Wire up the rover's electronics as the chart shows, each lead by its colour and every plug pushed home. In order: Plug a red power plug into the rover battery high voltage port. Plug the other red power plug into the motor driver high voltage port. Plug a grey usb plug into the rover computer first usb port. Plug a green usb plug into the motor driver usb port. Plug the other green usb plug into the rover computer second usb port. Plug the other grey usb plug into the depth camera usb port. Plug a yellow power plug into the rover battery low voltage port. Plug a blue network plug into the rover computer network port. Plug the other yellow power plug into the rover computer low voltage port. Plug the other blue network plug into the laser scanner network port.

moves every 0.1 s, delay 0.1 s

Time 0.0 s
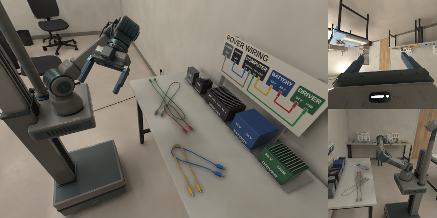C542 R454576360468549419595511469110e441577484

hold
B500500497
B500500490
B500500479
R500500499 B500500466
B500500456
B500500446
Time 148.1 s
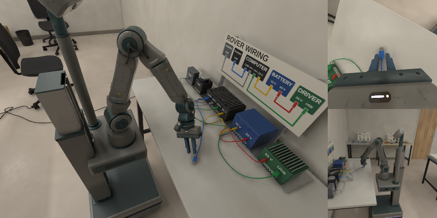C542 R543674365519581445420545539020e476559409

hold
hold
hold
R504503499504500507503
R508507497508500516509e523506493
R512510495511500524500
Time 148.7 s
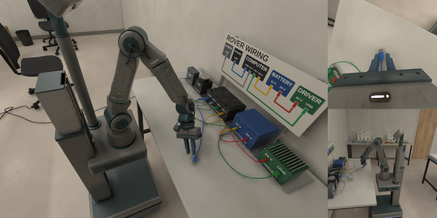C542 R544674364514584448418539541029e480560408

R512512495513499527500
R510515498512499522500
R506518499508499514494
R502514499
R501509500501500502476
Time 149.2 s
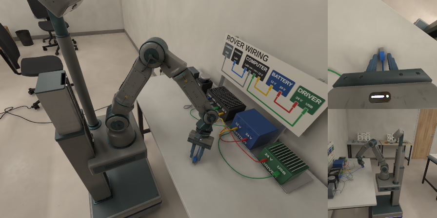C542 R548682362483592464410501544023e498568404

R500504500
hold
hold
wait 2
R500489502500495500500
R500476506500490500500
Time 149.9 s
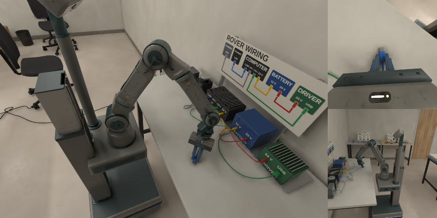C542 R549683362482591464410500544015e499568404

R499467521500483500500
R498468537500477500500
R498472549500473500500
R498477553500471500500
R499485555500471500500
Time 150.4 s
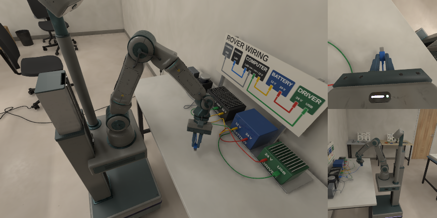C542 R548669376495592460401500513015e482561406

R499490557500472500500
R498494558500472500500
R498497558501472501500
R497498559501472501500
R498499560501472500500
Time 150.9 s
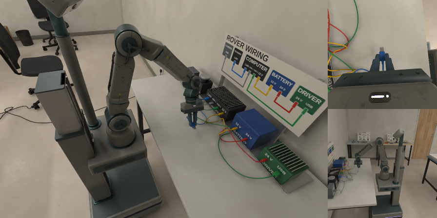C542 R548664408516592463409500459015e470557409

R498498560500472500500
R498498559500472500500
R498498560500472500500
R497499560501472500500
R497499561501472500500
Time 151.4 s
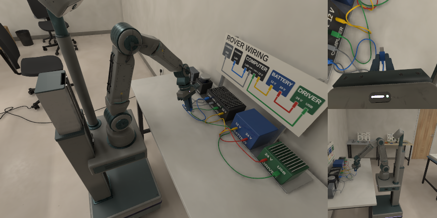C542 R547663439532591475440499420015e469558414

R497499560501472500500
R499500560500472500500
R502502559500473500500
R505504558500473500500
R508506556501473500500
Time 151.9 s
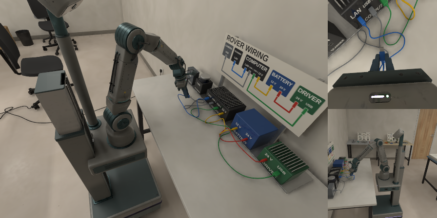C542 R547663470540592493485499401015e475560421

R511509554501473500500
R515511551501475500500e530515517
R518513546500478500500
R520513539501481500500
R521513528501487500500
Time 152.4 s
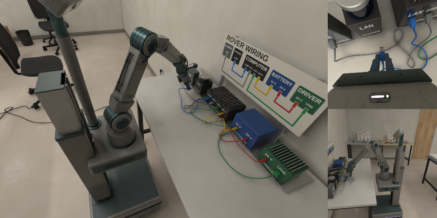C542 R554668496538592511528499404015e489568430

R520511515501493500500
R513507506500497500500
R505503501
hold
hold
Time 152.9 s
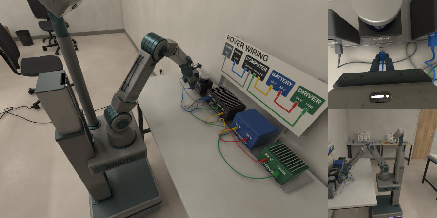C542 R561672502537592515537500407015e495572432

hold
hold
R506499502501500499500
R512499503501500498500
R514499504
R511500504
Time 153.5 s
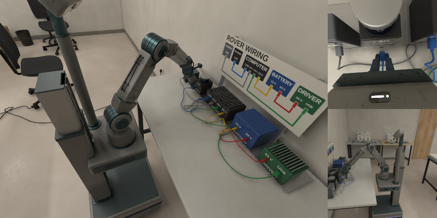C542 R564672502538591515537500407015e496573433

R510499504
R510500504
R511499504501500499500
R511499504
R511499504
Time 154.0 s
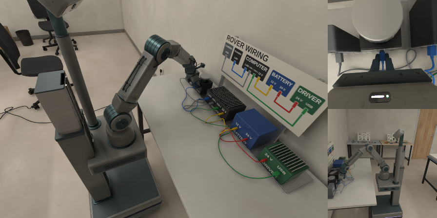C542 R567672504538591515537500407015e499575434

hold
hold
R508499503
R509499504
hold
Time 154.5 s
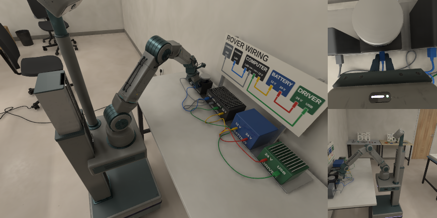C542 R568672504537592515537500407015e500576434

hold
R507499503
R506500503
R505500502
R505499502501500498512
hold
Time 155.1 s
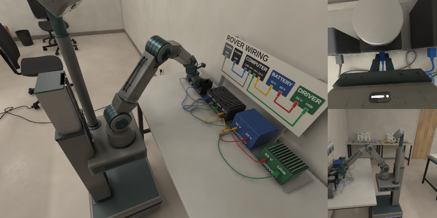C542 R568672504538591515537500407015e499576434

hold
hold
R498499500
R493488498
R485476494500500500510
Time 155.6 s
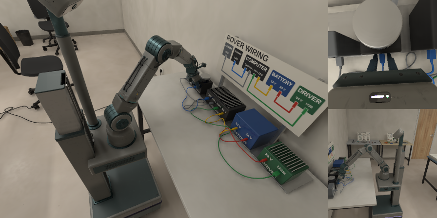C542 R570671505539591516537500407027e499576434

R473466488
R464464484500500500517
R458464482
R457464481500500500509
R456465480
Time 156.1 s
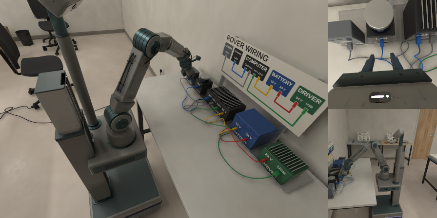C542 R553654498539591516537500407055e480562423

R457466481500500501505
R464472485
R473479489
R485488494
hold
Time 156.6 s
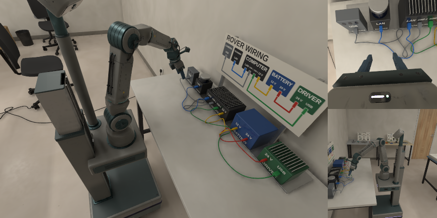C542 R535640491539591516538500407060e464557413

R500500500
hold
hold
hold
hold
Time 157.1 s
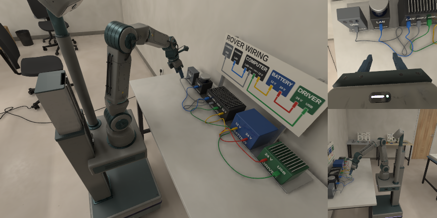C542 R535639491539591516537500407060e464557413

hold
hold
hold
hold
hold
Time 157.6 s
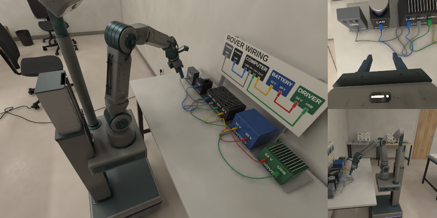C542 R535639491539591516537500407060e464557413

done
